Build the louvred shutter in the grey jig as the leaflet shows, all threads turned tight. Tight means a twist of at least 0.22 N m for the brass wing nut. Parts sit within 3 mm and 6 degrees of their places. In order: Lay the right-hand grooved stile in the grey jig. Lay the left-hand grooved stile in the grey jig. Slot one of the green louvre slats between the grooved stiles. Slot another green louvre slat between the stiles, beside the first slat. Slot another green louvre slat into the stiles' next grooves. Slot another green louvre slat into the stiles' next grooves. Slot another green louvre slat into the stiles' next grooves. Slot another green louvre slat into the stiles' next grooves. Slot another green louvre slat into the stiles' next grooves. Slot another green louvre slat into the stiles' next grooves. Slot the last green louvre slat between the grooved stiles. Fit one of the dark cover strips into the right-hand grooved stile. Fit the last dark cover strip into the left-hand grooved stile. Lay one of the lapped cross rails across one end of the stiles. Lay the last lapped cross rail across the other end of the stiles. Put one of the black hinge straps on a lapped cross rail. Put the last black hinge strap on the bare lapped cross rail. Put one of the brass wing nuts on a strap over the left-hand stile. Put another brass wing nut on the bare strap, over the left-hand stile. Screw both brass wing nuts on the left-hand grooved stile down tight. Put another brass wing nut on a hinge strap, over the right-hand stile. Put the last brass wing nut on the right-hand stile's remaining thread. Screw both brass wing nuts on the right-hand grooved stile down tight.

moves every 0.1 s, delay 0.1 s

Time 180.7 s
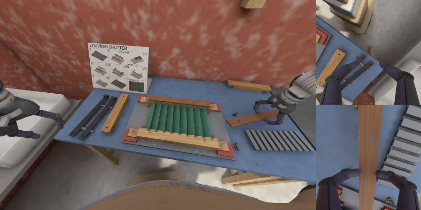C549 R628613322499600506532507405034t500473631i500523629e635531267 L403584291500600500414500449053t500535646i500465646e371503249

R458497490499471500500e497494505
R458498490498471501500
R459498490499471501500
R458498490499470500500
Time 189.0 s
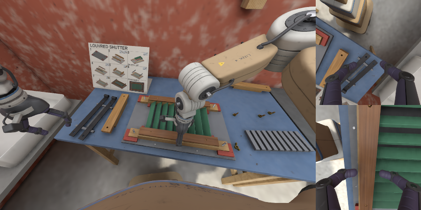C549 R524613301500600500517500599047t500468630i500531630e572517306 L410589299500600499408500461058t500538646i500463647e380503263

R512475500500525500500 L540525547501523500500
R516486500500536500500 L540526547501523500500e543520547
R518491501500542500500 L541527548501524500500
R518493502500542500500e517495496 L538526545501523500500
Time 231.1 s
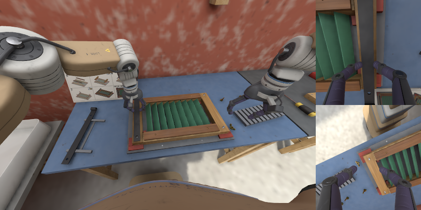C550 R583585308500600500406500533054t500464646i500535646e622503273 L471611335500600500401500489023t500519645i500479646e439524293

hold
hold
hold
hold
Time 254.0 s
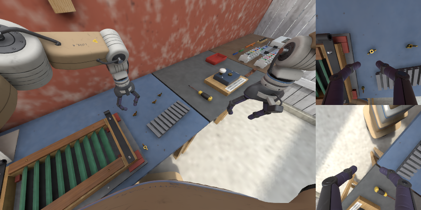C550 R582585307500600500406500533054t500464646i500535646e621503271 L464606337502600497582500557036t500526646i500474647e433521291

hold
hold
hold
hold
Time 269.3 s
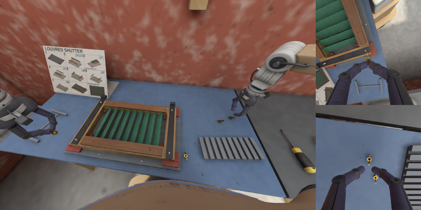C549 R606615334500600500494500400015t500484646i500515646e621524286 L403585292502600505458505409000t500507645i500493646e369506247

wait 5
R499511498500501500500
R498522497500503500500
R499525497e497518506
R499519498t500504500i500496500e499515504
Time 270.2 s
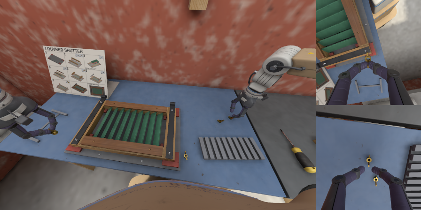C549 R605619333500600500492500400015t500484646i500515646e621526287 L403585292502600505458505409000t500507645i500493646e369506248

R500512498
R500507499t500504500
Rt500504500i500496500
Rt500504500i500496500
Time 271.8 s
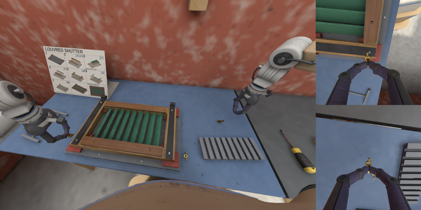C550 R602609331500600500504500400000t500493645i500507646e622523284 L401607298500600505505505400000t500507645i500493646e369517257

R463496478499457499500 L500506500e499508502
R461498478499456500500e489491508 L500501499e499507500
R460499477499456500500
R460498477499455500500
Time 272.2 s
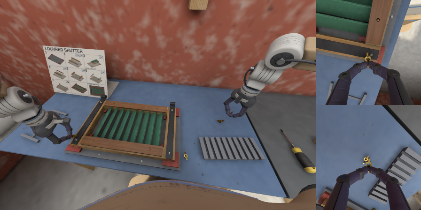C549 R587607323501600500561499421000t500493645i500507646e619519286 L401609298499600505509505401000t500507645i500493646e369518258

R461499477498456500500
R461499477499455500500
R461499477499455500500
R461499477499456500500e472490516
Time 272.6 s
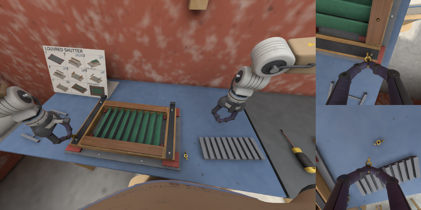C549 R573607315503600500594498465000t500495644i500505644e613517291 L401609298499600505509506401000t500507645i500493646e369518258

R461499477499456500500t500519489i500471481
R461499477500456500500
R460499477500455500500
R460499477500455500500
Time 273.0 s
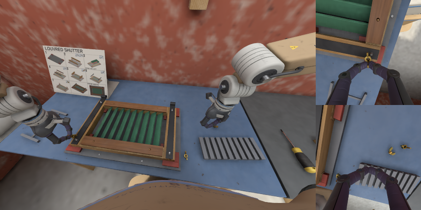C549 R555607305503600502594496535000t500495644i500505645e597513299 L401610298499600505509505401000t500507645i500493646e369518258

R461499477500456500500
R462499477500457500500t500517490i500474483e457495509
R462499478500456500500t500510494i500483490e455495506
R462499477500455500500t500503498i500492496e456496504
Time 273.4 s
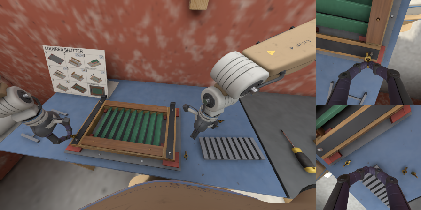C549 R538607296503600504554495584000t500495644i500505645e579510303 L401610298499600505509505401000t500507645i500493646e369518258

R462499477500456500500t500497500i500501500e458499502
R462499477500456501500i500502500e459499499
R464500478500457501500t500498500
R473502484501468501500t500498501i500501502
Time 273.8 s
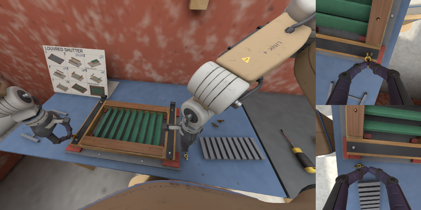C549 R524607289501600505502495600000t500492644i500507645e565510303 L401610298500600505509505401000t500507645i500493646e369518258

R485504490500481501500i500501502
R494503495500491501500t500500501i500500501
R499503498t500501501i500498500
Rt500502501i500497500
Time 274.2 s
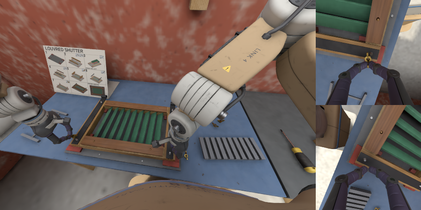C549 R516609284498600505468494595001t500490645i500508647e556511303 L402610298500600505509506401000t500507645i500493646e370518258

Rt500503500
Rt500500499i500499500
Rt500509495i500486492
Rt500518490i500473483
Rt500524487i500466477
R502499499t500517491i500475485 L502498499
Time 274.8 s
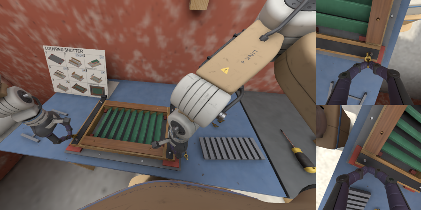C549 R516610284498600505469494595000t500494645i500504645e556512303 L402610298500600506509506401000t500507645i500493646e369518258

Rt500509495i500484492 L503498499
Rt500502498i500494497
Rt500499500i500499499
hold
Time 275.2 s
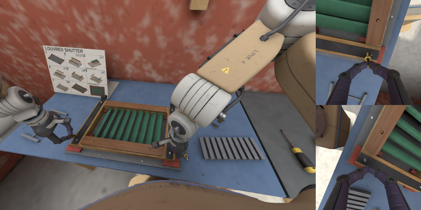C549 R516610284498600505469494595000t500492645i500505646e556512303 L402610298500600505509506401000t500507645i500493646e370518258

Rt500500499
Li500534477
Rt500501499
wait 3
R502492499 L501491499
R502486499t500502500i500497499 L501485499
R501487499 L501486499
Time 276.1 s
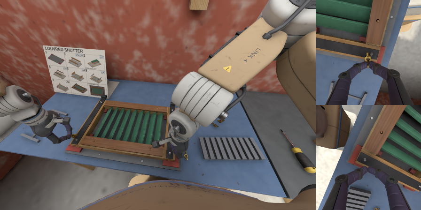C549 R516608284498600505469494595000t500491644i500505645e557511303 L402608298500600506509506401000t500507645i500493646e370518258

hold
hold
Rt500501501i500501501
B500499501
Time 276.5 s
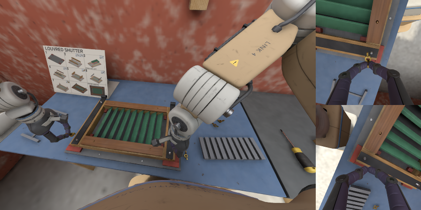C549 R516606284498600505469494595000t500492645i500506646e558509302 L402606298500600506509506401000t500507645i500493646e370517257

Ri500500501 B497491503
Rt500502498i500495498 B493478505
R504499498t500511494i500481490 B490467508
Rt500520488i500470480 L506496498 B490465508
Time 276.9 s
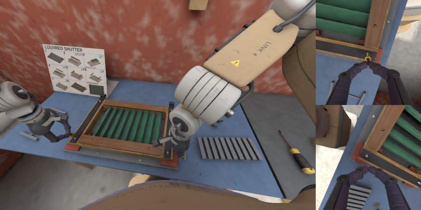C550 R517606284498600505469494595000t500493645i500505646e560509302 L403606298500600506509506401000t500507645i500493646e371516257

Rt500514492i500478487 B492473507
Rt500507496i500489494
Rt500499500i500499500
Rt500499500i500500499
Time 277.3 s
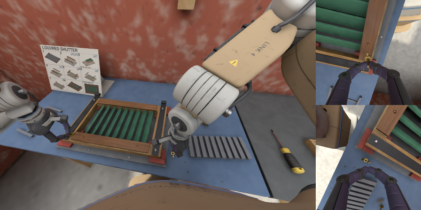C549 R515606284498600505469494595000t500493644i500505646e556509302 L401606298499600505509506401000t500507645i500493646e368517258

Rt500499500
Ri500499499
Rt500502499i500497499
Rt500511495i500484492
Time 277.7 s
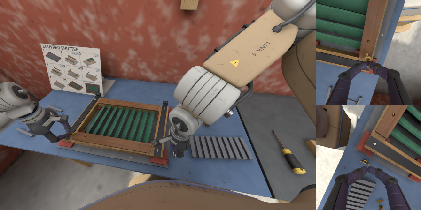C549 R516606284498600505469494595000t500491645i500506645e558509302 L402606298500600506509506401000t500507645i500493646e370516257

Rt500519489i500473482
Rt500517490i500475484
Rt500510494i500485491
Rt500504498i500492496
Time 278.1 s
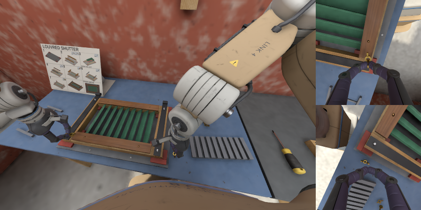C549 R516606284498600505469494595000t500493643i500504644e558509302 L402606298500600505509505401000t500507645i500493646e370517257

R502500498500509500500t500501499i500496498 L503483495500510500500
R502503498499523500500t500494500i500505500 L505462489500523500500
R502504497499533500500t500489501i500513502 L505452486500529500500
R503505496499539500500t500489502i500515503 L506455486499527500500e503475484
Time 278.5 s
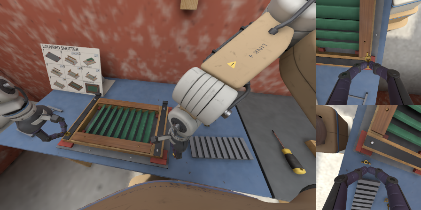C549 R516607284499600504489496599000t500490644i500506644e557509302 L403596296501600506488506401000t500507645i500493646e369514254

R504505496499541500500t500493502i500511503 L505467490499520500500e505477488
R504506497499541500500t500498501i500504501 L503479494499513500500
R503506497499542501500t500501500 L502489497499507500500
R503506497500541501500t500502500i500499499
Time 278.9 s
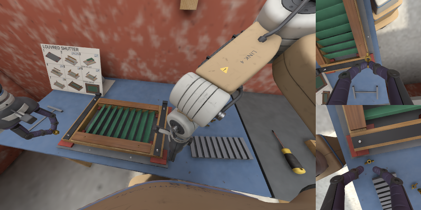C549 R517609283502600503546497589021t500481646i500518647e556513304 L404585292502600505463505407000t500507645i500493646e369506248

R504505496500541501500i500498499
R504505496499542501500i500498500e501505501
R503505496499542501500t500501500e502506502
R503505497500542501500t500501500e504508504
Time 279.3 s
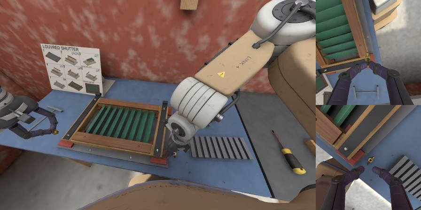C549 R518612282501600501588498548017t500483646i500516647e557516305 L404584292502600504462505408000t500507645i500493646e370506248

R503505497500537501500i500499500e503508503
R503504497500530501500
R503502497500521501500t500501501i500499500
R502501498500513501500
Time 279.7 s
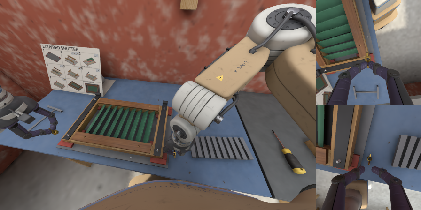C549 R519614281500600500600500501015t500484646i500515647e558519305 L404584292502600504462505407000t500507645i500493646e370505248

R502500498500506500500
Rt500501500
R501499499
hold
